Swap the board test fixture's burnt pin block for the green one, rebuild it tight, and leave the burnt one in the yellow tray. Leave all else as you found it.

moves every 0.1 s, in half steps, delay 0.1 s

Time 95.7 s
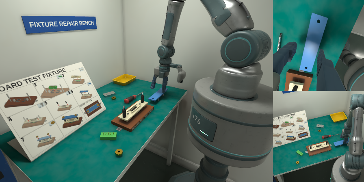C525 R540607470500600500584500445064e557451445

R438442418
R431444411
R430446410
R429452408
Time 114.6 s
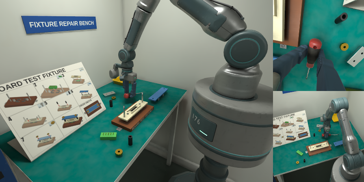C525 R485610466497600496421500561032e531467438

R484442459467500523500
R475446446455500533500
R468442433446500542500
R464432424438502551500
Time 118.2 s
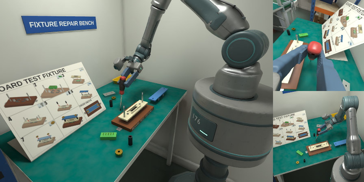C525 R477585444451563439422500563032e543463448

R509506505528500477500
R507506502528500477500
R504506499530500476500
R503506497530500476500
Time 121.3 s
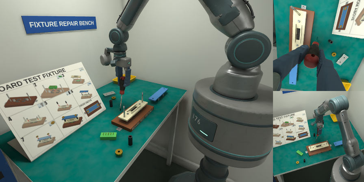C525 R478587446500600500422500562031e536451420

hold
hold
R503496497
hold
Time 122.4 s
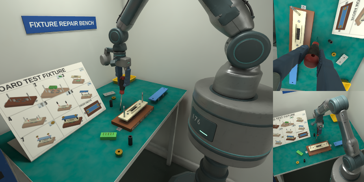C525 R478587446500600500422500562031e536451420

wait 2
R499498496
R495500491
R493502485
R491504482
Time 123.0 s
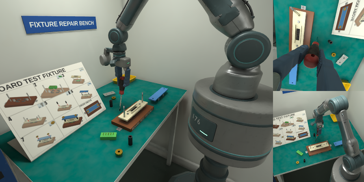C525 R477587445501600501422500562031e536452419

R491504482
R491506482
R491506482
R491506482
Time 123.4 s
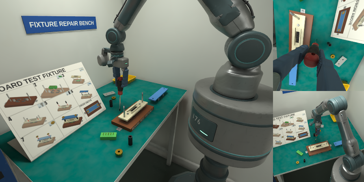C525 R475586442501600501422500562031e534452417

R493506485
hold
hold
hold
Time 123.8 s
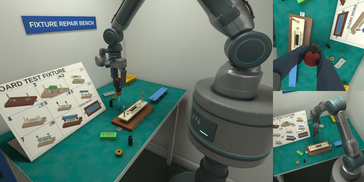C525 R473586440501600501422500562031e534453416

R506506498500500500490
hold
hold
hold
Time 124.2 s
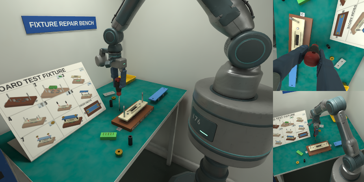C525 R473586440501600500422500562031e534452417

hold
hold
R504476499
R510452497500504500500
R527424499500514500500
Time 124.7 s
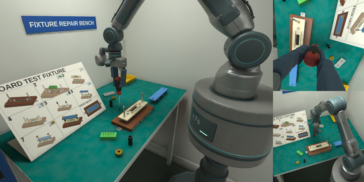C525 R473582440501600500422500563031e536450416

R548410499500524500500
R564398500500534500500
R578396500500542500500
R595410499499554499500
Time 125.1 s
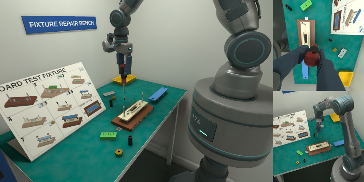C525 R485563440500600501439499579031e554438411

R606436500498560499500
R593480501498552499500
R571522500499538497500
R539556499499522497500
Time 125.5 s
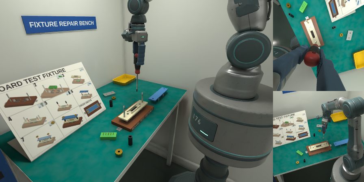C525 R504557440499600500471500596031e568431407

R515570500
R504562499
R504546499502500500500
R505522497
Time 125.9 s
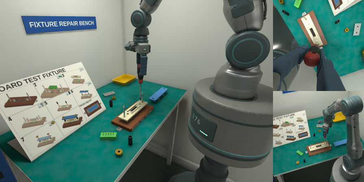C525 R505571441500600500475500597031e561435411

hold
R502496499
hold
R502498500
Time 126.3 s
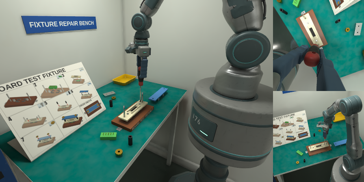C525 R505571440500600500475500597031e561435412

R500504500
R498510500
R498514500
R498514500500496500500
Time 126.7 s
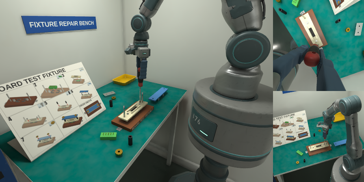C525 R505574441500600500475500597031e559436413

R497508497500476500500
R491504495502452501500
R489504494501424503500
R489504491501400503500
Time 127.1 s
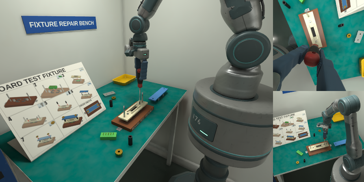C525 R503574440501600500446501584031e556437413

R491504487501390503500
R493504485500388503500
R496502483499386503500
R499502483499386503500
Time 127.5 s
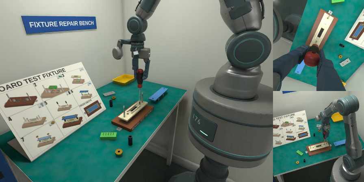C525 R501575438501600501402500519031e556437412

R503502483498386502500
R506502484498388500500
R510502484498388500500
R513502486500388500500
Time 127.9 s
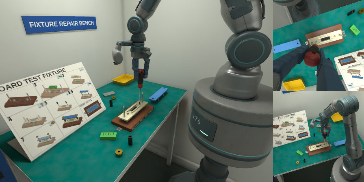C525 R501574435500600500419500441031e556436410

R515502489500388500500
R516502491500388497500
R517502494501388497500
R520502495501386497500
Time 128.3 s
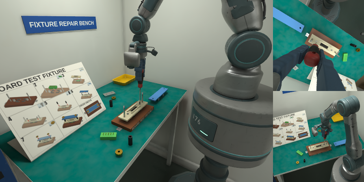C525 R503574433499600499487499401031e558435410

R520502499502386500500
R520502503502388498500
R517502507502388499500
R515502510504388497500
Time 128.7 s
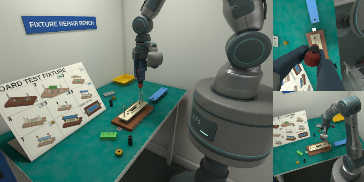C525 R506574434499600498563499423031e560435410

R514502511504388498500
R510502512504388499500
R509500513504388500500
R506500513504392501500
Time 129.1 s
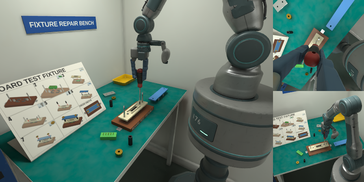C525 R508574436500600498600500493031e560435411

R505500508504410502500
R502500504504434500500
R502500501504464501500
hold
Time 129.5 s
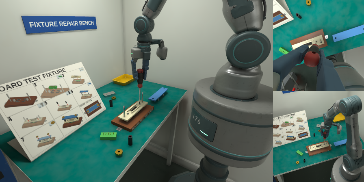C525 R508574437500600500591500541031e560435411

hold
R503500499500500500500
hold
hold
